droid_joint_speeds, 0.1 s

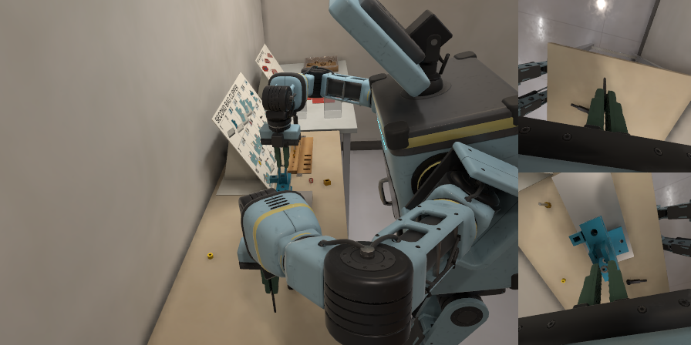R joints 101 42 -78 120 -85 100 -5, 379 -164 274, 0 0 -100, -99 13 0, 12. L joints 129 58 -122 125 -82 76 -28, 367 270 220, 0 0 -100, 100 0 0, 5. Torso joints 500. Base. Camera 243 826 851, 18 -84 -52, -98 -15 -11

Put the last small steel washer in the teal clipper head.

[-0.11, -0.44, -0.11, -0.19, -0.19, -0.07, -0.12, 0.91, 0.00, -0.01, 0.00, 0.00, 0.00, 0.00, 0.01, 1.00, 0.000, 0.000, 0.000, 0.00]
